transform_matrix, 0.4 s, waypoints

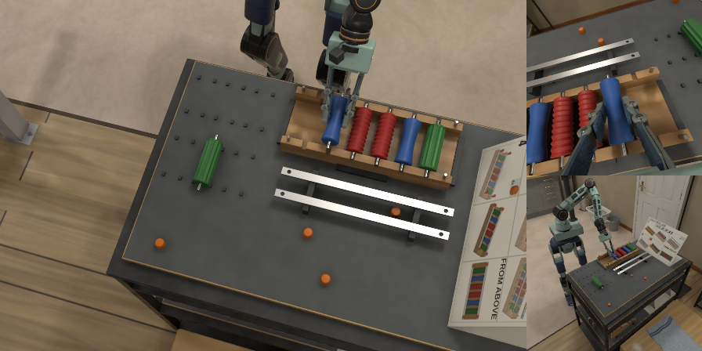R 467 262 103, 62 7 -78, 12 -99 1, 31. Camera 1131 452 1485, -32 -19 -93, -39 92 -6
matrix: 0.772 0.117 0.624 0.467 0.098 -0.993 0.066 0.262 0.628 0.010 -0.778 0.103; gripper: 0.031

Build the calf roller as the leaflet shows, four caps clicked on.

matrix: 0.771 0.116 0.626 0.467 0.096 -0.993 0.066 0.262 0.629 0.009 -0.777 0.096; gripper: 0.018
